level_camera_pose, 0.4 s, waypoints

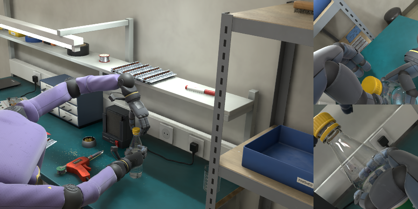R -71 828 1570, -14 7 99, 99 -1 14, 21, tips 18 23 103, 26 60 105, 7 60 105. L -58 721 1537, -1 100 1, -68 -1 73, 45, tips 17 -10 105, 26 -70 106, 7 -70 106. Camera 937, 1 37 93, 100 -3 0
R482707643486507599599499514021t500500500i500500500m500500500 L486680634499600501432499573045t500500500i500500500m500500500

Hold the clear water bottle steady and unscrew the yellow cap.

R482709642486507599599500514006t499530488i500476488m500488496 L486680634499600501442499581044t499499500i500500501
